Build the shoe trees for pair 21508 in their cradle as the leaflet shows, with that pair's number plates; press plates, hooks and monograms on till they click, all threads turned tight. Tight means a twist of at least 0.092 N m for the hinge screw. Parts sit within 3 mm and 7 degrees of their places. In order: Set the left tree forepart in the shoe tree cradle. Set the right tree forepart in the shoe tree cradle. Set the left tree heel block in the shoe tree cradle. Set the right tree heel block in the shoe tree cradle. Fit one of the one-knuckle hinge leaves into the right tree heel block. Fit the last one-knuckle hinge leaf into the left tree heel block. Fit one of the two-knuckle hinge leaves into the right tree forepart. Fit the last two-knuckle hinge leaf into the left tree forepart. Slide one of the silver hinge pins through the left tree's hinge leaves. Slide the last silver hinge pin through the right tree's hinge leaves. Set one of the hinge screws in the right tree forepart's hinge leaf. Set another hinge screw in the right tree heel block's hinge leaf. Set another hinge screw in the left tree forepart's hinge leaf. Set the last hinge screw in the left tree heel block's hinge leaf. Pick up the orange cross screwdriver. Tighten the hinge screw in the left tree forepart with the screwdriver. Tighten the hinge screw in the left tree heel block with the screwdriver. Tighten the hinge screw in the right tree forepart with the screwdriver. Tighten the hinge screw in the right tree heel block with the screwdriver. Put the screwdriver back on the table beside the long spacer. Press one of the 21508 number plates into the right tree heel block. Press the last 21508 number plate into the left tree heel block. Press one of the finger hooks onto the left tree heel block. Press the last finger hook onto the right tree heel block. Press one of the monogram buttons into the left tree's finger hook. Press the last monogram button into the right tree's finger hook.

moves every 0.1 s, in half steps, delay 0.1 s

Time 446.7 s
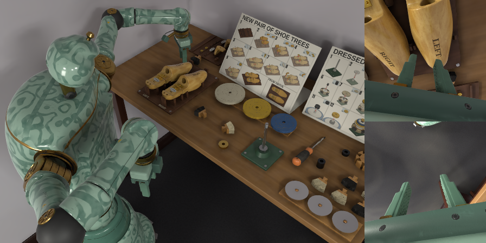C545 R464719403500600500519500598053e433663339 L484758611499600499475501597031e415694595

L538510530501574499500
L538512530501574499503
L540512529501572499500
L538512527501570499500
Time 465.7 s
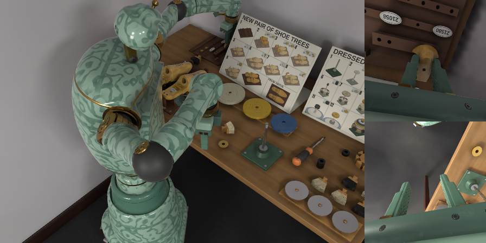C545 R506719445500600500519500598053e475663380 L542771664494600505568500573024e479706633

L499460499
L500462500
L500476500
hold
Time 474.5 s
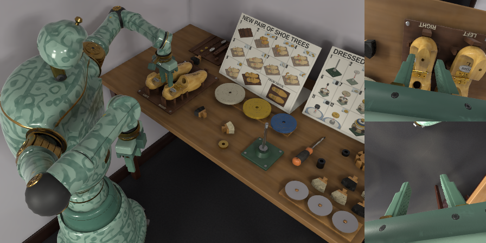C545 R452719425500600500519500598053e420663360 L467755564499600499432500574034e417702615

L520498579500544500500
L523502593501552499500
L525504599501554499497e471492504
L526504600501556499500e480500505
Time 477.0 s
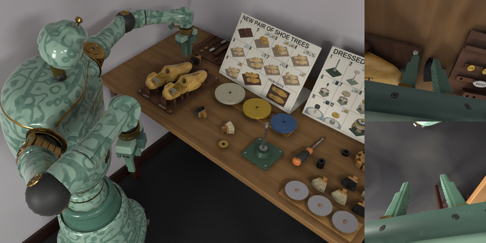C545 R452719425500600500519500598053e421663361 L488773642499600500569501572024e423706614

B521527500
B523530500
B523530500
B520526500
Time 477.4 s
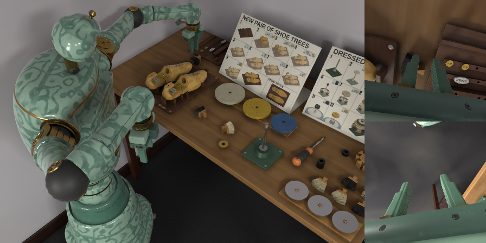C545 R462719436499600500519500598053e430663370 L497773652499600500569501572024e432706624

B516520500
B510513500
hold
hold
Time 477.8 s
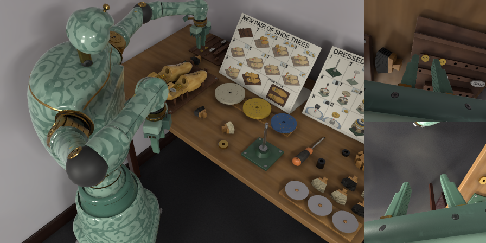C545 R469719444499600500519500598053e437663378 L505773660499600499569501572024e440706631

hold
hold
hold
hold
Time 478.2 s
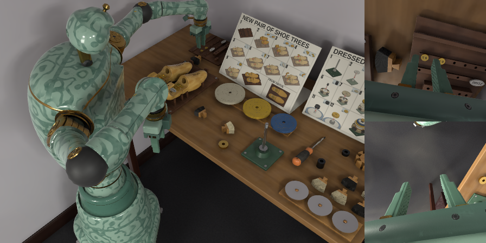C545 R469719443500600500519500598053e438663379 L505773660499600500569501572024e440706632

hold
hold
hold
hold
L499502499
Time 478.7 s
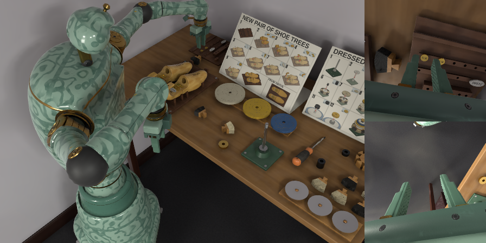C545 R469719443500600500519500598053e438663378 L505773660499600500569501572024e440706632

L500508497
L503510497
L503510497
L502510496
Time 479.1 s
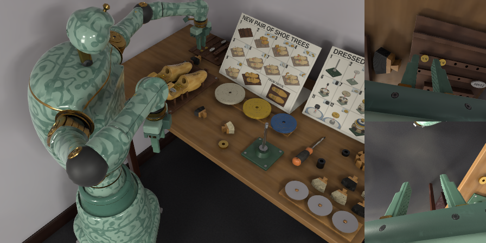C545 R469719443500600500519500598053e438663378 L506775659499600500569501572024e441707631

L500510497
L503510497
L501510499
L499512499
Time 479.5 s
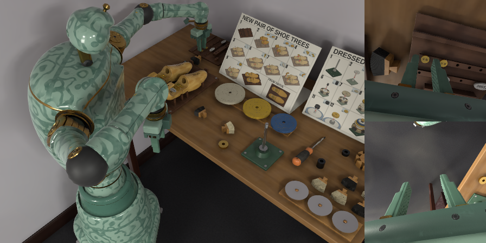C545 R469719443500600500519500598053e438663378 L506777659499600500569501572024e441708631

L497512500
L500510500
L500510500
L500510500
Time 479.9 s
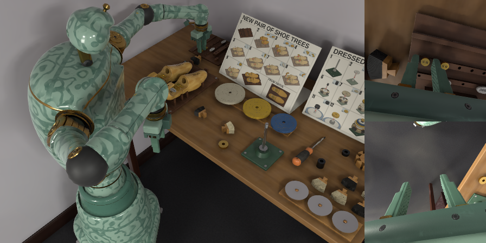C545 R469719443500600500519500598053e438663378 L506779659499600500569501572024e442708631

L499510499
L500498500
hold
hold
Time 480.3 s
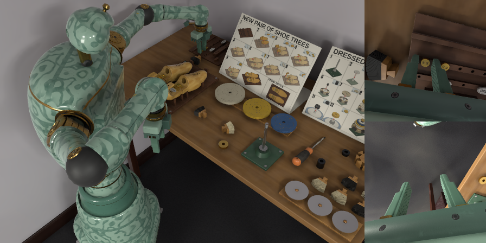C545 R469719443500600500519500598053e438663378 L506780659499600500569501572024e442709631

hold
hold
hold
L500496500
L499492501501502499483
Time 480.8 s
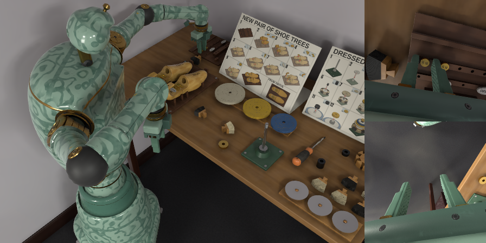C545 R469719443500600500519500598053e438663378 L506780659499600500569501572024e442709631

hold
hold
hold
hold
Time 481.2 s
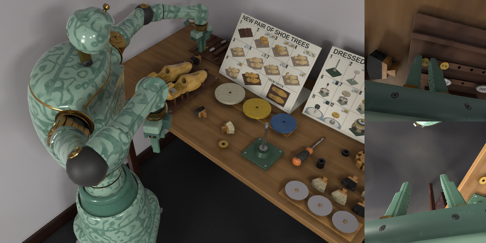C545 R469719443500600500519500598053e438663378 L506779659500600500570500572014e441708631

hold
L499470499
L499442499
L499432501
L500442500
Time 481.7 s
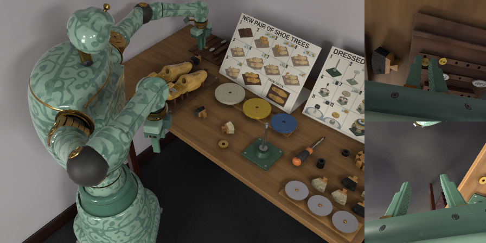C545 R469719443500600500519500598053e438663378 L506773659500600500570500572014e440707632

L500464500499500501500
hold
hold
hold
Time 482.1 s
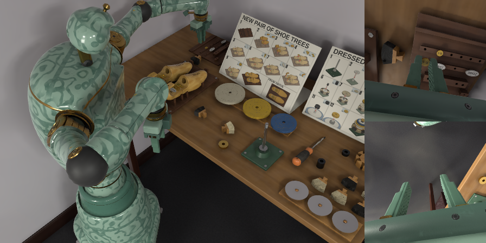C545 R469719443500600500519500598053e438663378 L506765659500600500570500572014e440705632

hold
B499493500
B496482500
B493470500
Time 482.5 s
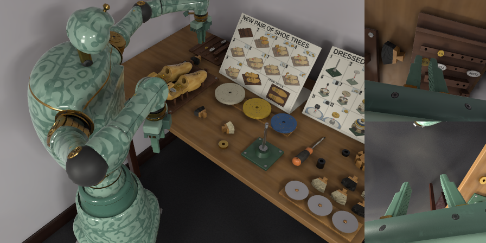C545 R469719442499600500519501598053e437663378 L506766658499600499570501572014e440705631

B491461500
B490455501
B490452501
B490454500
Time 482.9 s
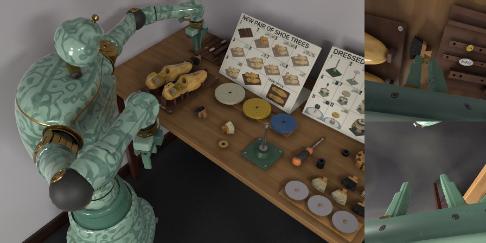C545 R463719425500600500519500598053e432663363 L499765641500600500570500572014e434705616

B491459500
B493468500
B496480500
hold
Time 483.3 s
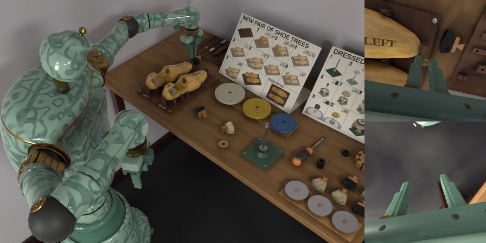C545 R458719410500600500519500598053e427663346 L494765625500600500570500572014e428705600

hold
hold
hold
hold
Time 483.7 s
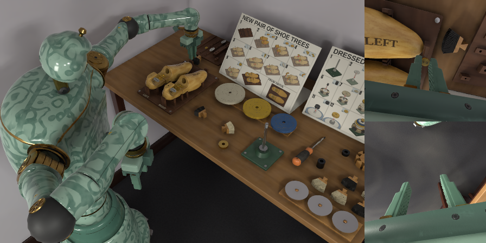C545 R458719410500600500519500598053e426663344 L494766625500600500570501572014e428705598

hold
hold
hold
hold
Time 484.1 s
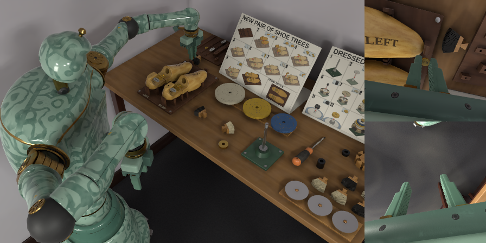C545 R458719409500600500519500598053e426663344 L494766625500600500570500572014e428705598

L496490496500496500500
L489480491500490500500
L474472478500478500500
L461468466500464500500
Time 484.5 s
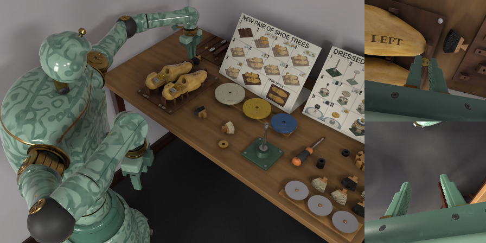C545 R458719409499600500519500598053e426663344 L493763623500600500566500575014e426704598

L446466452499450501500
L436466442497438500500
L431472436497434500500
L428476436497432503500
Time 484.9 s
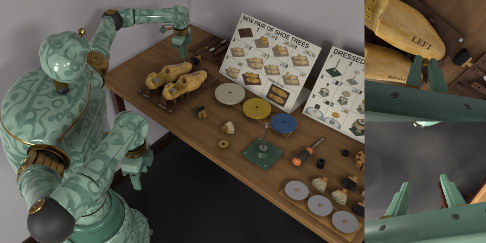C545 R458719409499600500519500598053e426663344 L481756613501600501533499595014e412697601

L427482434497432503500
L427488434497432503500e431460490
L428492436497432500500e436462486
L431492436497432500500e439462483
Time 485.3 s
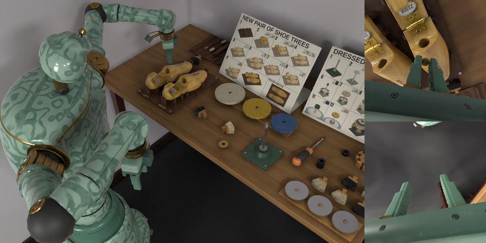C545 R458719409499600500519500598053e426663344 L466753599500600501484499599014e397688600

L429492437499434501500e443458479
L432494440497438503500e446458476
L444496448496448501500e457466477
L459496461497460500500e468474480
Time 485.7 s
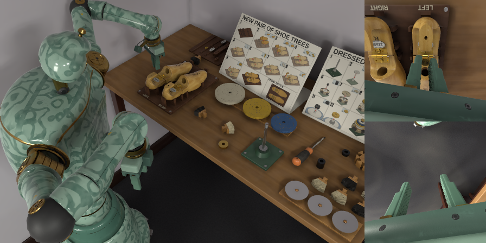C545 R457719409499600500519500598053e426663344 L452752587500600500442500581014e384680596

L476498479499476501500
hold
L499500499
hold
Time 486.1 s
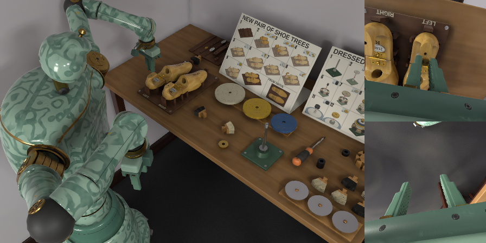C545 R458719409500600500519500598053e426663344 L448751583499600500431500572014e380676593

hold
L499504499501500499500
L499508499502498496500
L497510497503498494500
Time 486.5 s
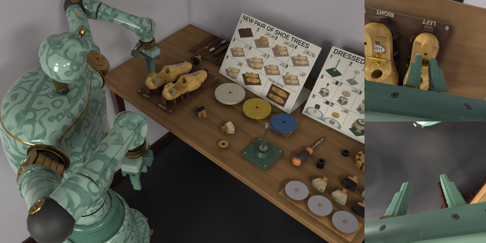C545 R458719409500600500519500598053e426663344 L448752583500600500430500572014e380676593

L497510497503498494500
L497508497503498494500
L499508499
L497506500501500499500
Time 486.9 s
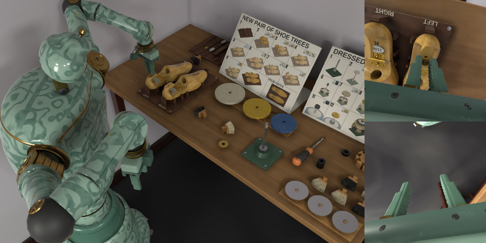C545 R458719409500600500519500598053e426663344 L448754582504600502429501571014e378677593

L499504501
L500506500
L500510500
L499510499
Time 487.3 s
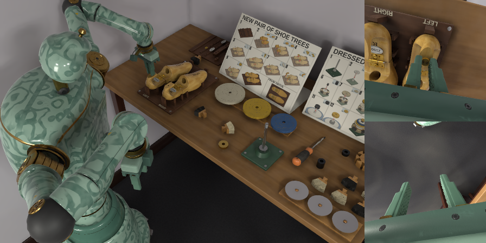C545 R458719409500600500519500598053e426663344 L448756582504600502430501571014e378677593

hold
hold
L500500500
hold
L499504501
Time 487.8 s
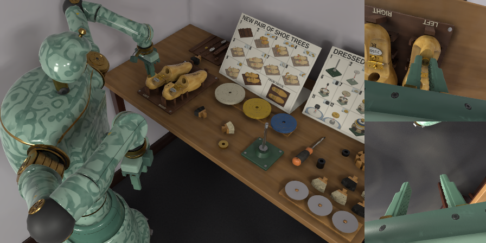C545 R458719409500600500519500598053e426663344 L448757582504600502430501571014e379677593

L499508501
L500510500
L500514500
L500518500
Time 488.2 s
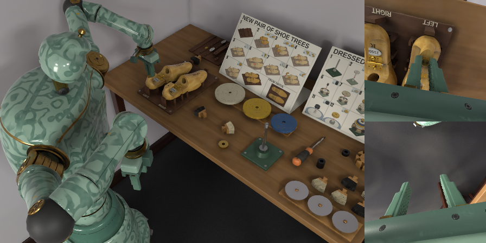C545 R457719409500600500519500598053e426663344 L447757582504600503430501571014e379677593

hold
L500502503500500500500
hold
L501502501499500499500
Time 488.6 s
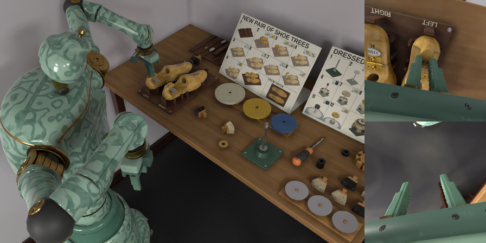C545 R458719409499600500519500598053e426663344 L447757582503600503429500571014e379677593

hold
hold
hold
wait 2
L500502500499500499510
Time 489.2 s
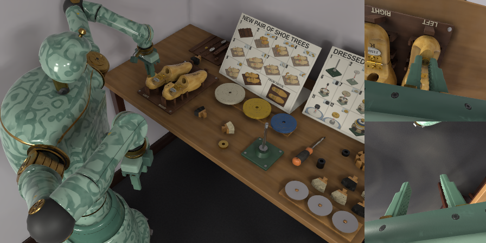C545 R458719409500600500519500598053e426663344 L447757582504600503429501571014e379677593

hold
L500498500
L503486503500502500500
L507474507500508500500
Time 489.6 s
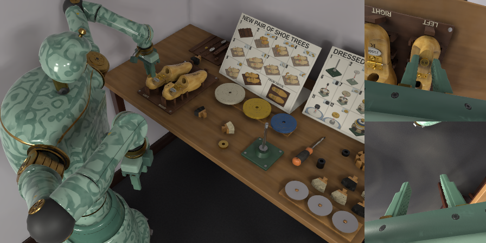C545 R458719409500600500519500598053e426663344 L447757582504600502429501571024e379677593

L517478522500520500500
L528492540501534501500
L544504557501550501500e531536523
L555506572500562500500e543546526
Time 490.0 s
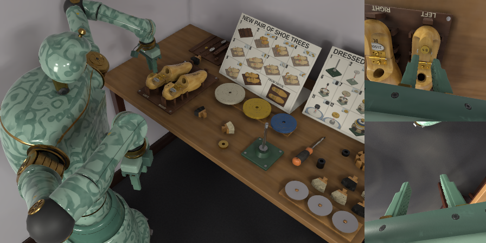C545 R457719409500600500519500598053e426663344 L451754587504600502440501580024e380678594

L559506579500570500500e550546525
L559506579501570501500e557542521
L560506578501570501500e563542519
L561506579501570501500
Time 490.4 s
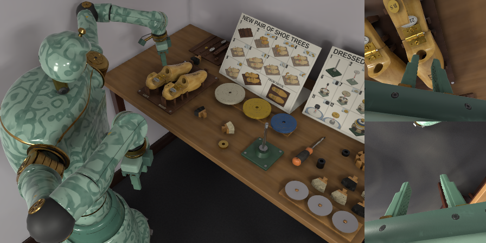C545 R457719409500600500519500598053e426663344 L463755603503600499484502599024e390687599

L560512581503570500500
L559518579504570502500
L557526578506570500500
L555532572504564499500
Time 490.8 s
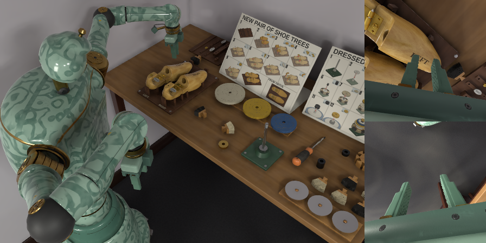C545 R457719409500600500519500598053e426663344 L476758619501600497535502594024e406696601

L543530559504550499500
L531524542504536499500
L516512523503520500500
hold
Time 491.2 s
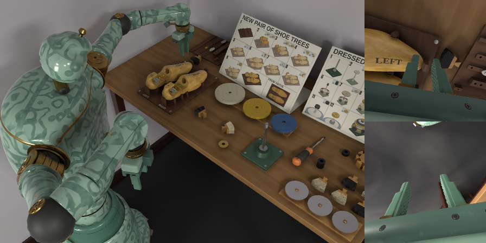C545 R458719409500600500519500598053e426663344 L485764632500600498567501574024e421702600

hold
hold
hold
B503505500
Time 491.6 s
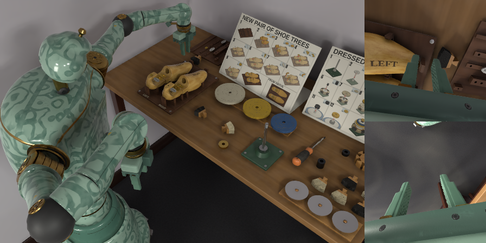C545 R458719409500600500519500598053e426663344 L486764633500600499570501572024e423703599

L500500500 B509514500
B515524500
L504506504500500500500 B520532500
B523539500
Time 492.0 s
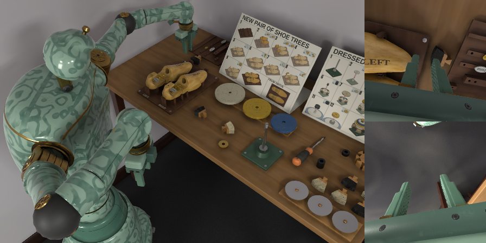C545 R461719414500600500519500598053e430663349 L489764637500600499569501572024e427703604

B525542500
B526543500
B525541500
B522536500
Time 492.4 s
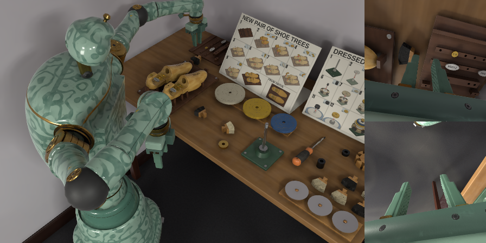C545 R474719430500600500519500598053e442663365 L502764654500600499569500572024e439703620

B518529500
B513520500
B506510500
hold
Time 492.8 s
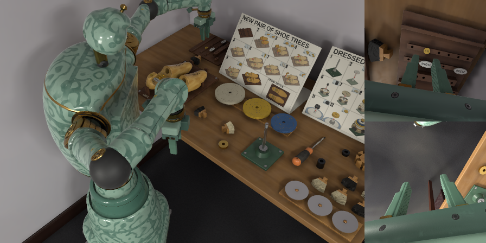C545 R483719442499600500519500598053e451663377 L511765665500600499569501572024e448703632

hold
hold
hold
hold
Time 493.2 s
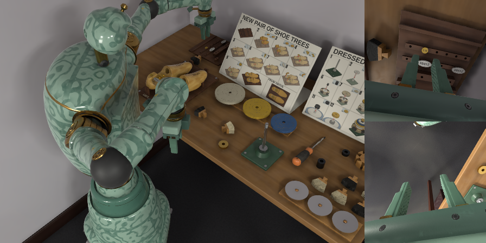C545 R483719442500600500519500598053e452663377 L511764666500600499569500572024e448703632

hold
L499516499
L499534499
L500538497
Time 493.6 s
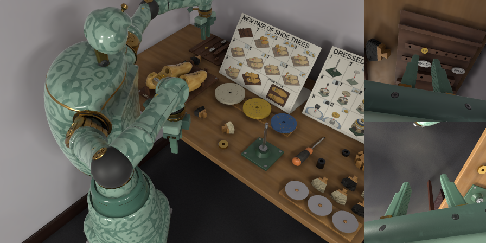C545 R483719442500600500519500598053e452663377 L511765666500600499569500572024e448703632

L500530497501500501500
L499518499
hold
hold
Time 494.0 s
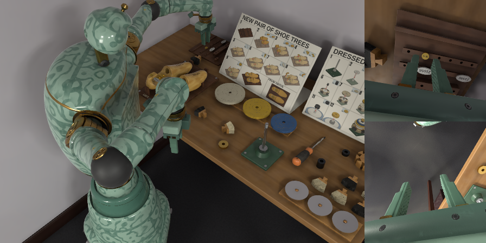C545 R483719442500600500519500598053e452663377 L511772665499600500570501572024e449704632

hold
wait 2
L499504499
L500508497
L501510499
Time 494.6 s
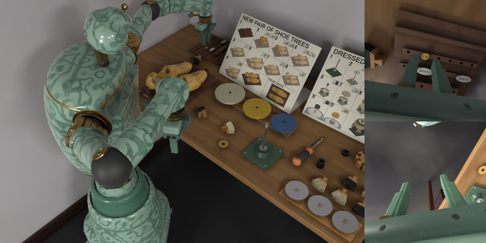C545 R483719442500600500519500598053e452663377 L511773665499600500569501572024e449704632

L501510499
L501512499
L501512499
L501510499
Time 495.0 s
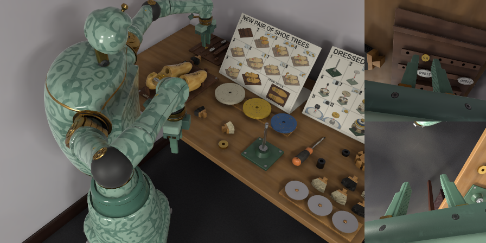C545 R483719442500600500519500598053e452663377 L512775665499600500569501572024e450705632

L501510499500500497500
L501510499
L499510499
L499512499
